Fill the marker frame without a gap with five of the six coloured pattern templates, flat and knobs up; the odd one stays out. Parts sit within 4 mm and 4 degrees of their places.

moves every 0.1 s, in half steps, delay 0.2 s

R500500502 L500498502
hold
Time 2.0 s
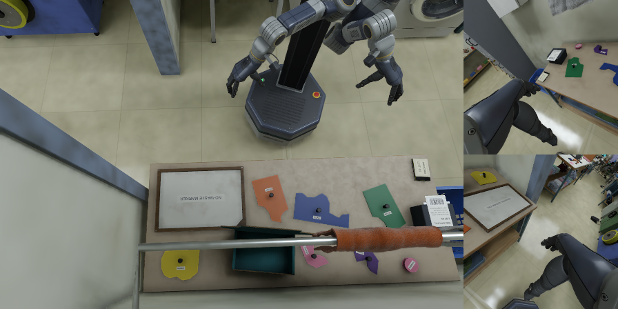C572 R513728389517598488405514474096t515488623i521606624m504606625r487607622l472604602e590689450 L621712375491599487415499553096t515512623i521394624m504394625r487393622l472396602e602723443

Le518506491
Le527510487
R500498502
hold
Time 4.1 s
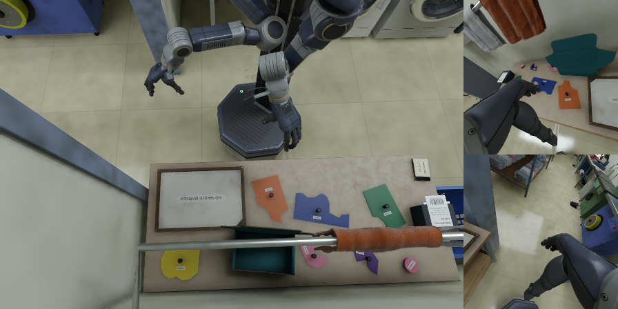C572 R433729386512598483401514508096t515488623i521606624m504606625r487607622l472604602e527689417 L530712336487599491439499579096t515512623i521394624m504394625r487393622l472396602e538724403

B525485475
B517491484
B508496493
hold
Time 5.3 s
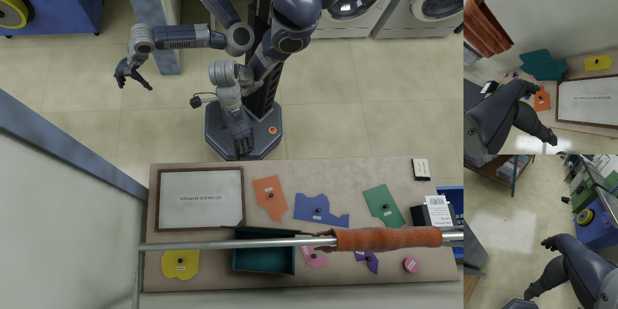C572 R407729392510598482403514520096t515488623i521606624m504606625r487607622l472604602e504689411 L498712331486599492448499585096t515512623i521394624m504394625r487393622l472396602e514724396

hold
R500504502 L500504502
R500514502e498516498 L500514502e498514500
R500526502e498528498 L500526502e494528500
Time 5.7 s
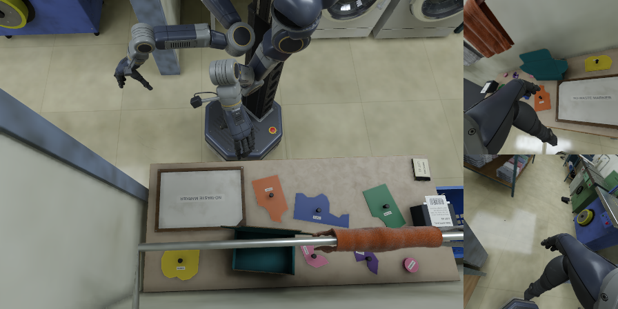C572 R408729392510598482403514520096t515488623i521606624m504606625r487607622l472604602e504689412 L498712331486599492448499585096t515512623i521394624m504394625r487393622l472396602e514725396

R500536502e498538498 L500536502e498538500
R500546502e500542502 L500546502e510542500
R502550502e500544502 L502548502e512544501
R502542502e500542500 L502542502e504542500
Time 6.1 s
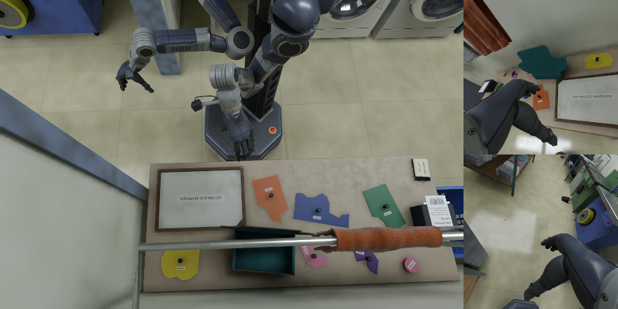C572 R408736392510598482403514520096t515488623i521606624m504606625r487607622l472604602e504697412 L498719331486599492448499585096t515512623i521394624m504394625r487393622l472396602e515733397

R500538502e498540500 L500538504e498540500
R500538502e498540498 L500538504e498540500
R500538502e498540498 L500538502e498540500
R500538502e498540500 L500540502e498540500
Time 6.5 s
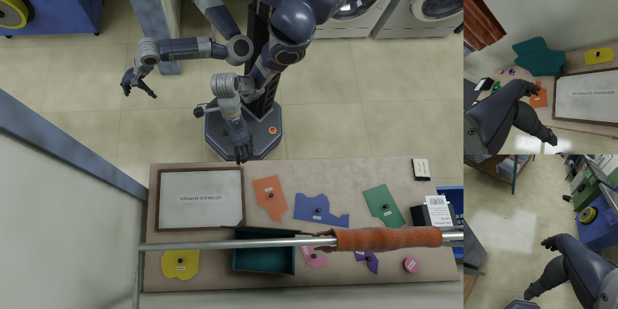C572 R408745392510598482403514520096t515488623i521606624m504606625r487607622l472604602e504704412 L498728331486599492448499585096t515512623i521394624m504394625r487393622l472396602e516740397

R500538502e498542500 L500540502e498540500
R500538502e498540500 L502538502e498540498
R500540502e500540500 L502538502e500540498
R502540502e500538498 L500538502e498538500
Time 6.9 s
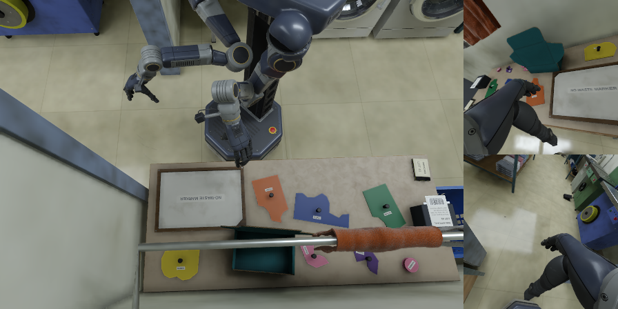C572 R408755392510598482403514520096t515488623i521606624m504606625r487607622l472604602e504716412 L498738331486599492448499585096t515512623i521394624m504394625r487393622l472396602e516751397

R502540502e500540500 L500538502e498540500
R500538502e498540498 L500538502e496540500
R500536502e498540498 L500538502e494540500
R500530502e498536496 L500530502e486536499
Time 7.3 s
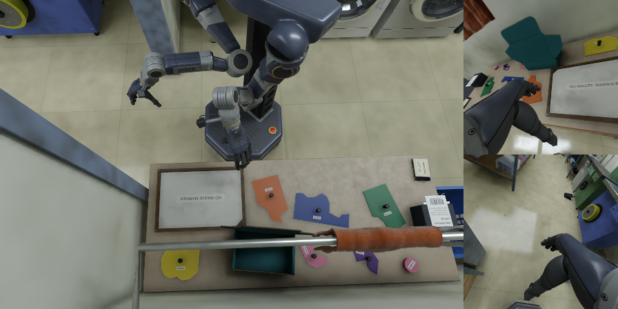C572 R408763392510598482403514520096t515488623i521606624m504606625r487607622l472604602e504722412 L498746331486599492448499585096t515512623i521394624m504394625r487393622l472396602e516758397

R500520502e498526496 L500520502e484526499
R500508502 Le492512498
L502500502
R502500502 L502500502
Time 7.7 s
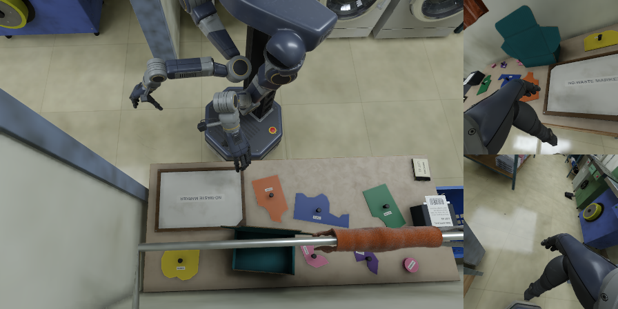C572 R408770392510598482403514520096t515488623i521606624m504606625r487607622l472604602e504730411 L498753331486599492448499585096t515512623i521394624m504394625r487393622l472396602e513766396

hold
hold
hold
Li499500500m500505500r500501500
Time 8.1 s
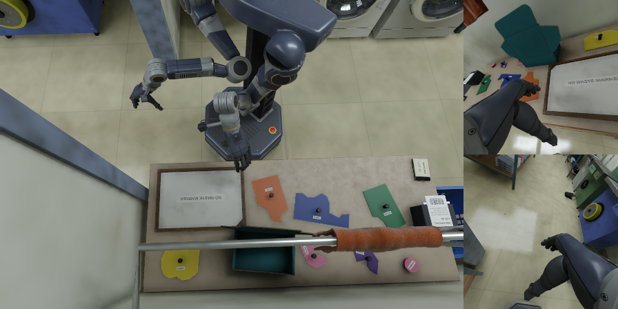C572 R408770392510598482403514520096t515488623i521606624m504606625r487607622l472604602e504730411 L498753331486599492448499585096t515512623i521394624m504394625r487393622l472396602e514766396

Li497500500m500529496r500518501l500505503
Li496500500m501553477r501547490l503533506
Li495500500m502552460r502562461l507560489
Lm502531456r502544450l507557460
Lm501511471r502518457l502529455
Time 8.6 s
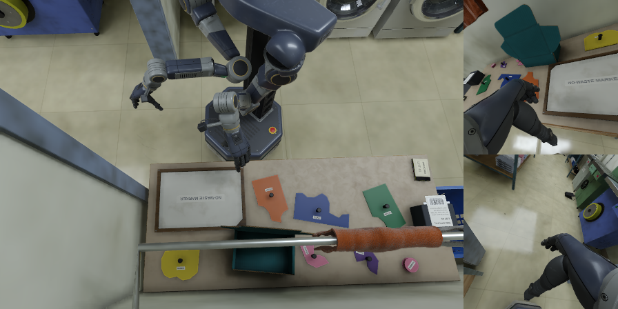C572 R408770392510598482403514520096t515488623i521606624m504606625r487607622l472604602e504730411 L498753331486599492448499585077t515512623i517395624m505446603r488442609l476431608e514766396

hold
Ll500499489
Lr500500498l501500495
Lt500499500i500502501
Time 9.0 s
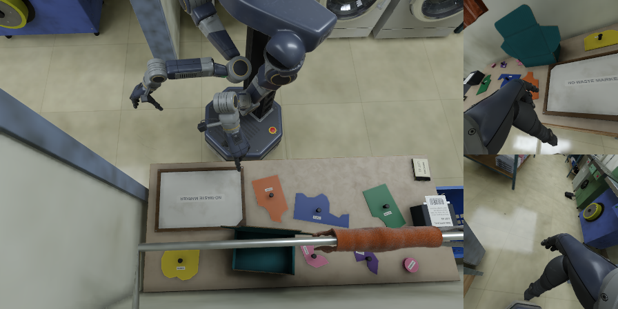C572 R408770392510598482403514520096t515488623i521606624m504606625r487607622l472604602e504730411 L498753331486599492448499585072t515512623i515395624m506457575r490460567l478461563e514766396

R492498508498500500500 Lt500491502i500515502
R479496517494498502500 Lt500488501i500517501
R461492532488494503500 L498500492498500502500t500485501i500513500
R444490545482492505500 L493502478498500504500t500489500i500510500e480494507
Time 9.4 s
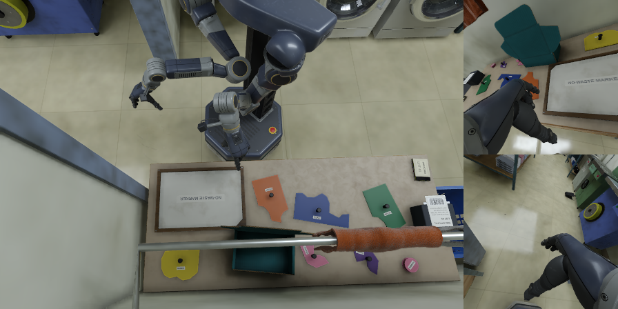C572 R406769393510598480403514519096t515488623i521606624m504606625r487607622l472604602e503730411 L498753331486599492448499585062t515507624i515404626m506457574r490460566l479461560e514766396

R429488555478492507500 L486504459496500506500t500489500i500512500e470488505
R417484562476490507500 L477506439494502510500t500488500i500511500e472488493
R411484566474490507500 L470508421491502512500t500489500i500505500e471488481
R411484566474490507500 L464510410491502514500t500497500i500505500
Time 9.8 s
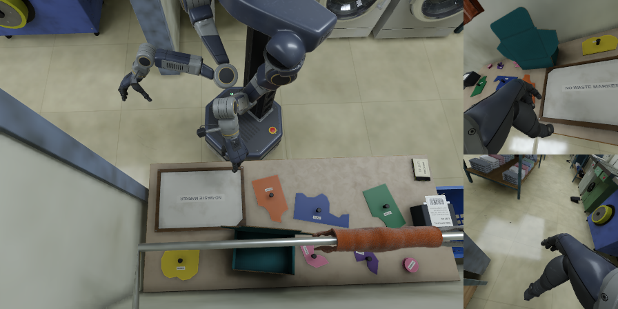C572 R393767403508594468401512511096t515488623i521606624m504606625r487607622l472604602e492733406 L495754323482598490448499586039t515492625i515420625m506457574r490460566l479461559e510764397

R413484566474488507500 L458510406489502517500t501485498i502518497m500500497r500500498l500500498
R413484566474490507500e348498511 L454510408489502517500t500501500i500502500m501500500r500500499l501500500
R411484568474490507500e351488523 L448510410489502517500t501486498i501510498m500500499r500500499l500500499e476484463
R411482568472490507500e356484539 L444510413489502517500t499504500i498490501m500500502r500500501l500500501
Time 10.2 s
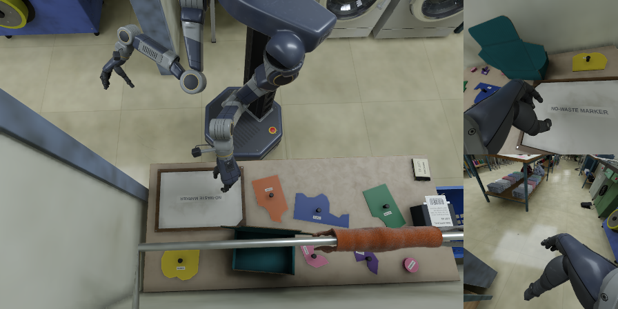C572 R371763418507586449400508499096t515488623i521606624m504606625r487607622l472604602e453736403 L485756301470594484450499587018t516478624i516434624m506457573r490460565l479461558e501760390

R417484566474492507500e372484552 L442512415489502517500
R427486560478494507500e394482555 L438510417489502517500t499507501i499491501
R442488547482494505500 L436510417489502517500
R459492532488496505500 L436510415489502517500
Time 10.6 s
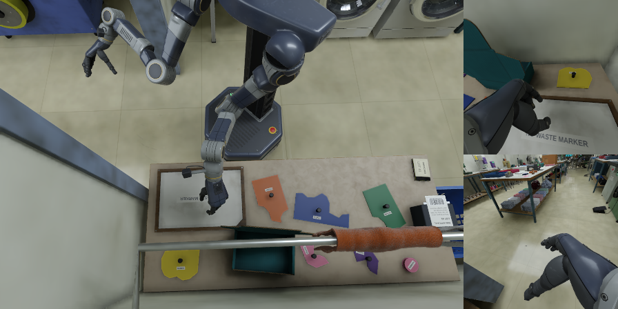C572 R354760430508576435400503491096t515488623i521606624m504606625r487607622l472604602e430733411 L473759284460589479452499588025t515480624i515425625m506457574r490460566l479461559e496756383

R479494519494498502500 L442510413491500516500
R494496506 L448510410491500516500
L460510406489502515500
L475512401489502515500
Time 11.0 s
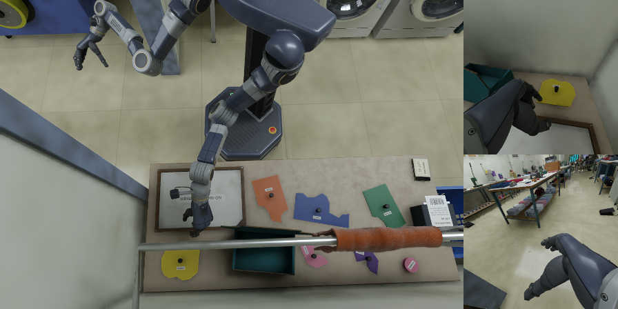C572 R346758436509571430401500488096t515488623i521606624m504606625r487607622l472604602e417731420 L458761264450582474453499588027t515483625i515424625m506457575r490460566l479461559e491750373

L490520406491502514500
L502532422493502512500
L506538448494500508500
L503536476
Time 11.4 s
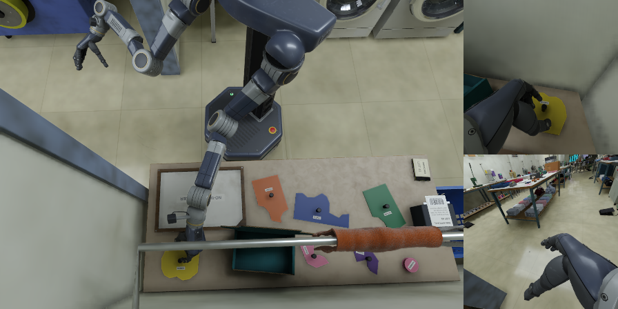C572 R346758436509571430401500488096t515488623i521606624m504606625r487607622l472604602e417731420 L453766242440574470455500589027t515483625i515424625m506457575r490460566l479461559e491742356

L500524494
L500512500
hold
hold
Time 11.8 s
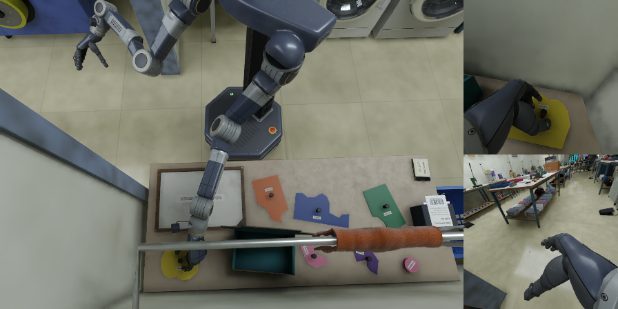C572 R346758436509571430401500488096t515488623i521606624m504606625r487607622l472604602e417731420 L453772238439573469454500589027t515483625i515424625m506457575r490460566l479461559e493741354

hold
hold
L502498502
R502498502 L504496504
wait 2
L500502500t500498500i500501500
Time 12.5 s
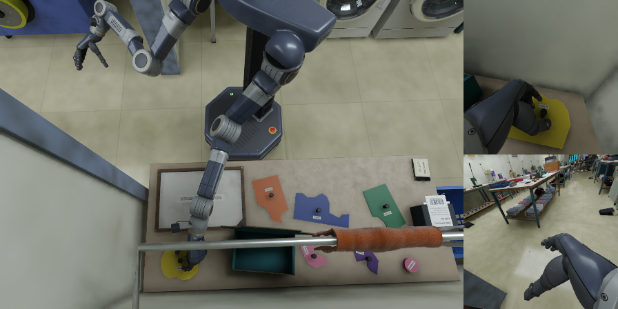C572 R346758436509571430401500488096t515488623i521606624m504606625r487607622l472604602e417731420 L453772238439573469454500589027t515483625i515424625m506457575r490460566l479461559e493741354

L498512498t500494500i500505500
L498520496t500494500
L500524498t500495500i500505500
L500522500t500495500i500505500
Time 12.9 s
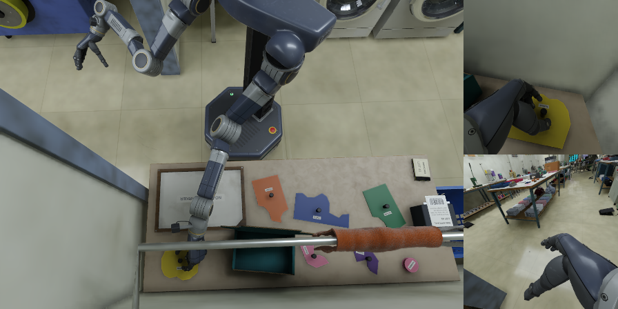C572 R346758436509571430401500488096t515488623i521606624m504606625r487607622l472604602e417731420 L452774238439573469454500589023t515479625i515426625m506457575r490460566l479461559e494741353

L502516502t500496500i500505500
L502508502t500495500i500505500
Lt500495500i500505500
Lt500495500i500505500
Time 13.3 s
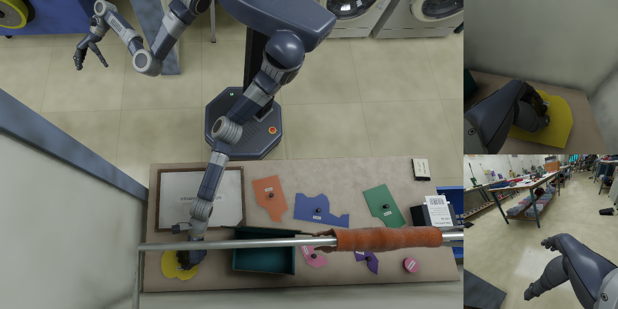C572 R346758436509571430401500488096t515488623i521606624m504606625r487607622l472604602e417731420 L452778237439573469454500589015t515474625i515431625m506457575r490460566l479461559e494742353

Lt500495500i500505500
Lt500495500i500505500
Lt500495500i500505500
Lt500498499i500502499
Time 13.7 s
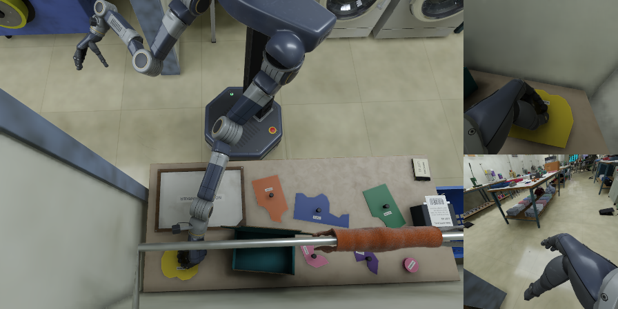C572 R346758436509571430401500488096t515488623i521606624m504606625r487607622l472604602e417731420 L452778238439573469454500589007t515468625i515437626m506457575r490460566l479461559e495742353

Lt500494498i501506498m500500498r500500499l500500499
Lt500492497i501508497m500500497r500500497l501500497
L502496500
L502482502m500500497r500500497
L502464506t501493498m500500497r500500497l500500498
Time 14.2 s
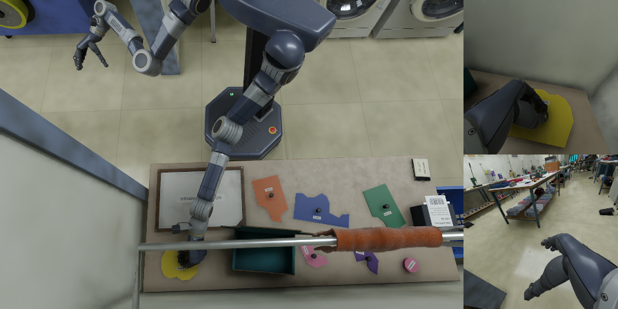C572 R346758436509571430401500488096t515488623i521606624m504606625r487607622l472604602e417731420 L452778238439573469454500589004t515466624i515439625m506457573r490460565l479461558e495742353

L501450522498492502500m500500497l500500498
L500446546500480502500m500500497r500500497l500500498
L499458570500470500500t502493498m500500497l500499498
L500472586500464500500
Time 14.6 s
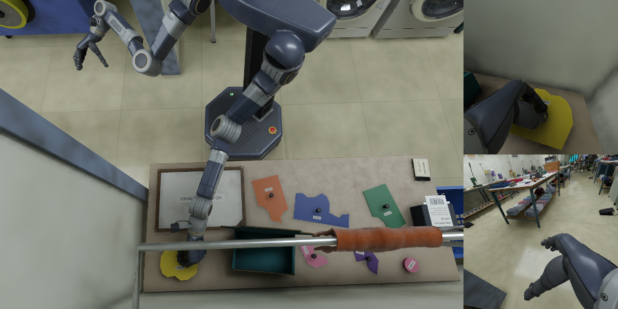C572 R346758436509571430401500488096t515488623i521606624m504606625r487607622l472604602e417731420 L452772239440572467452500588003t514466624i516440625m506456570r490460561l479461555e493742355

L500486592500462500500m500500497r500499498l500499498e482520577
L500492592500462500500
L500496594500462500500
L500498594500460500500m500499499r499498499l500499500
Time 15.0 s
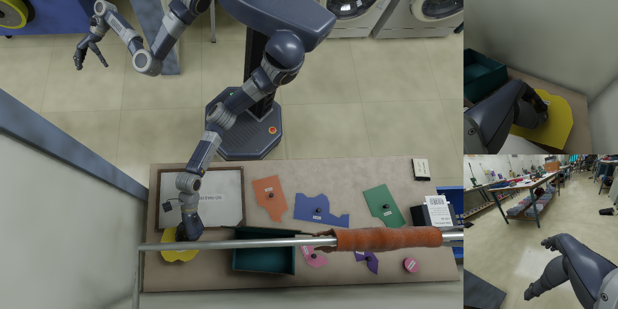C572 R346758436509571430401500488096t515488623i521606624m504606625r487607622l472604602e417731420 L452765259451572451429500571004t515466624i516440625m506456566r490460558l479460553e488748375

L500502592500460500500
L500508590500462500500
L500518582500466500500
L499528570502472500500
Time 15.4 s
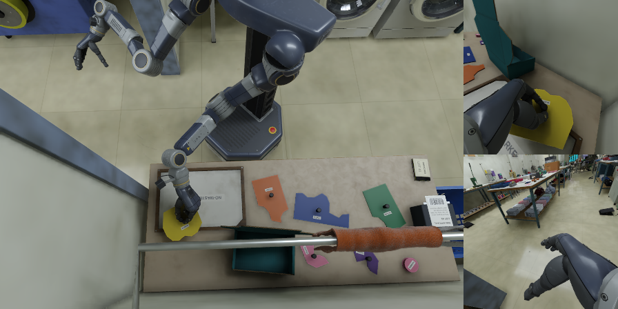C572 R346758436509571430401500488096t515488623i521606624m504606625r487607622l472604602e417731420 L452765276465572440413500550004t515466624i516440625m506455564r490458557l478459552e488750384

L500534544502482500500
L501532520
L502520506
L502508502
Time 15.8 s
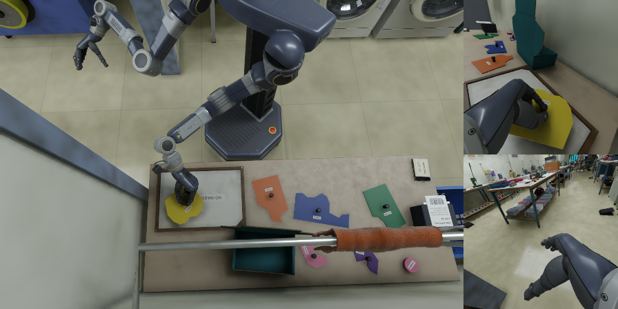C572 R346758436509571430401500488096t515488623i521606624m504606625r487607622l472604602e417731420 L453771291479572434405500531004t515466624i516440625m506455564r490458557l478458552e489751390

hold
hold
hold
L502502498502492498500
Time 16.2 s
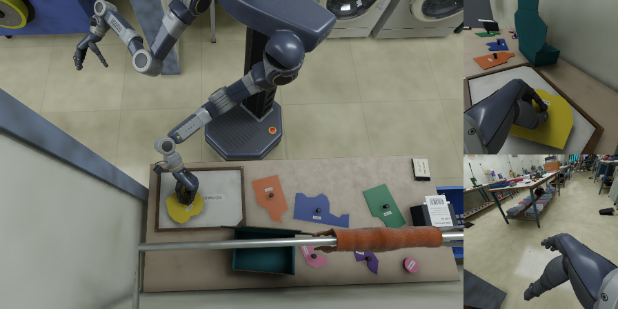C572 R346758436509571430401500488096t515488623i521606624m504606625r487607622l472604602e417731420 L453774291479572434405500531004t515466624i516440625m506455564r490458557l478458552e489752390

L502504498502486498500
L500504500
L502506502
L504506502
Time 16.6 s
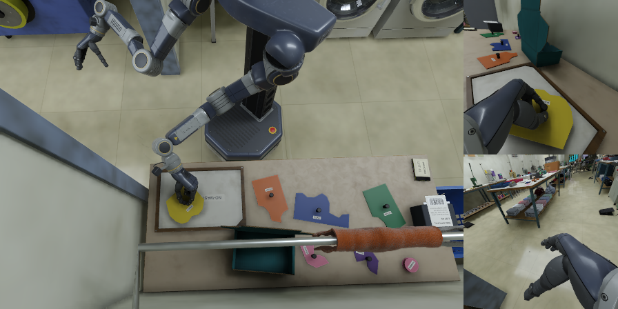C572 R346758436509571430401500488096t515488623i521606624m504606625r487607622l472604602e417731420 L453774291483573434403501526004t515466624i516440625m506455564r490458557l478458552e487750389

L502506500
L502508500
L502506500
L502504500
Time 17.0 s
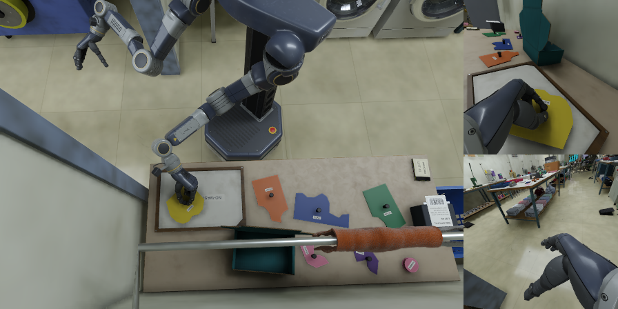C572 R346758436509571430401500488096t515488623i521606624m504606625r487607622l472604602e417731420 L452776291483573434403501525004t515466624i516440625m506455564r490458557l478458552e488750388

L502502500
hold
hold
hold
